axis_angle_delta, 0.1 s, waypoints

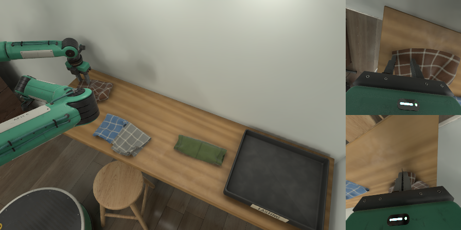R 545 29 38, 41 -6 -91, 12 99 -1, 2. L 725 83 23, 1 -1 -100, 24 -97 1, 41. Base. Camera 234 -809 927, 50 33 -80, 55 -83 0

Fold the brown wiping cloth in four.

right position: 0.0 0.0 0.0; rotation: 0.02 0.18 -0.98 0.9; gripper: 0.5
left position: 0.0 0.0 -0.8
base: 0.0 0.0 0.0
